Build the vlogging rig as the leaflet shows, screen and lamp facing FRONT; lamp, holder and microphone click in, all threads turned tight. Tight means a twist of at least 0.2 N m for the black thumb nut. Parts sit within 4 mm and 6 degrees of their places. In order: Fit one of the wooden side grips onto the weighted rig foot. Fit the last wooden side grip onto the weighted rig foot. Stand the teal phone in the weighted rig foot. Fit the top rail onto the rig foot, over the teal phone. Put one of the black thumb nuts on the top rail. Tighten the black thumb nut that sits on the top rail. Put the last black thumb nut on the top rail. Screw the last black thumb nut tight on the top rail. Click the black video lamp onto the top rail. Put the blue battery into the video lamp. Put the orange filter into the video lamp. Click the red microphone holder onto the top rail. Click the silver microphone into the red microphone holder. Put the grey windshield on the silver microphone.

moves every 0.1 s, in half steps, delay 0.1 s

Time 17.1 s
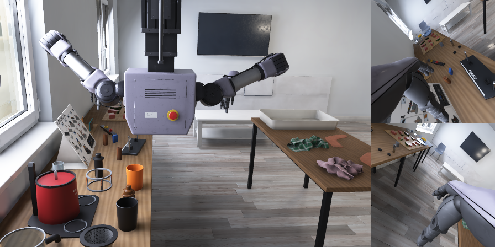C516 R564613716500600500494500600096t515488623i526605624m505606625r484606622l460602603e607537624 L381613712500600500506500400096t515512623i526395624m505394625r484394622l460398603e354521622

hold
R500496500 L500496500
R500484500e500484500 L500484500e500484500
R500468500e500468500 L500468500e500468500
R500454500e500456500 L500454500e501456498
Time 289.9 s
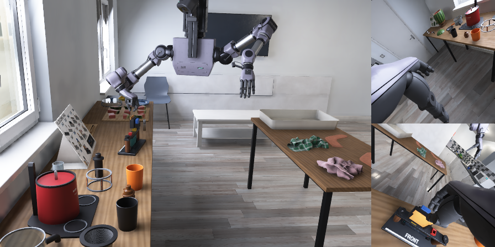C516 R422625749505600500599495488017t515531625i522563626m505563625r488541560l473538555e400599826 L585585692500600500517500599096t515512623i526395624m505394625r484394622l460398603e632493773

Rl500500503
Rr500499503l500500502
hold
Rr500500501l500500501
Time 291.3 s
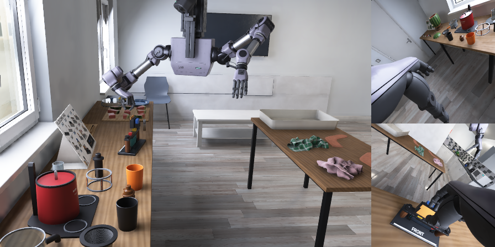C516 R410625757505600500598495479020t515530625i522565626m505564625r489540566l473538559e395599836 L567585685500600500526500597096t515512623i526395624m505394625r484394622l460398603e620493761

B512475431
B512473425
B512472423
B512473426
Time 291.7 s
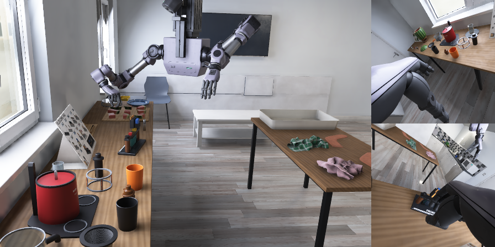C516 R387625777505600499592495461020t515530625i522565626m505564625r489540566l473538559e388599854 L528585677500600500543500590096t515512623i526395624m505394625r484394622l460398603e599493745

B511475430
B510478438
B509482448
B507486461
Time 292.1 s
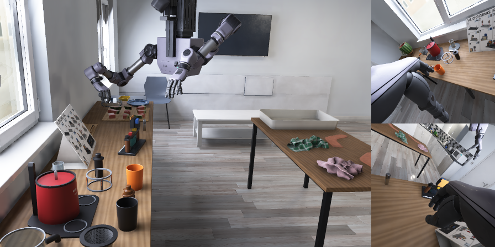C516 R368625802505600498582495444020t515529625i522565626m505564625r489540566l473538559e383599878 L486585677500600500560500580096t515512623i526395624m505394625r484394622l460398603e567493728

B504491474
B501496489
hold
hold
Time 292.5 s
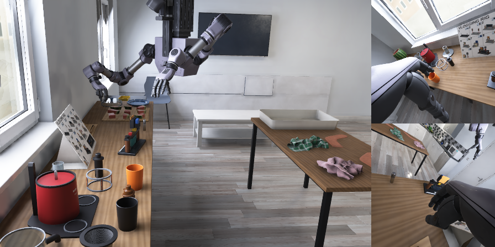C516 R363625811505600498579495438020t515530625i522565626m505564625r489540566l473538559e383599889 L473585678500600500565500576096t515512623i526395624m505394625r484394622l460398603e554493724

hold
hold
hold
R490506502500514500500t500498500i500502500m500503500
R480512505500528500500t500494500i501505500m500506500
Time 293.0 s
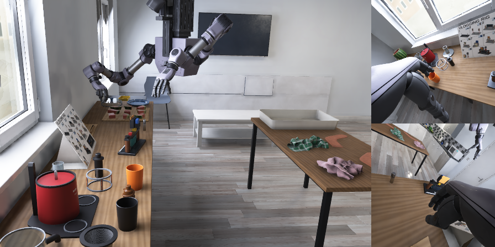C516 R363625811505600498579495439020t515530625i522565626m505564625r489540566l473538559e383599888 L473585678500600500565500576096t515512623i526395624m505394625r484394622l460398603e555493724

R470518507502544500500t500491500i501509500m500509500
R464524507502554502500t500489500i501511500m500511500
R460526507500560502500t500491500
R458528509500564502500m500505500
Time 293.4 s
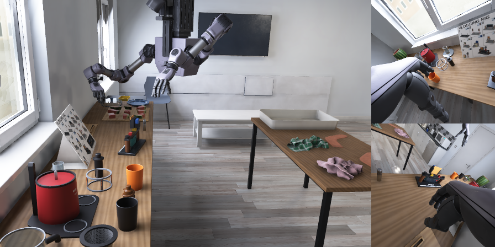C516 R356630812504600498554496416040t515520625i523575626m505575625r489540566l473538559e384592900 L473585678500600500565500576096t515512623i526395624m505394625r484394622l460398603e554493724

R458526507500564502500
R458528507500564502500
R458526507500562502500
R458528509500564502500
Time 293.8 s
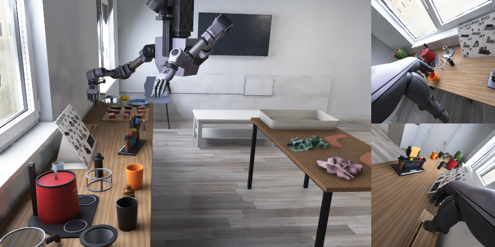C516 R347635814502600497511497401047t515516625i523577626m505578625r489540566l473538559e386589907 L473585678500600500565500576096t515512623i526395624m505394625r484394622l460398603e554493724

R458528507500564502500
R458528507502564502500
R460526507502564502500
R460526507502564500500
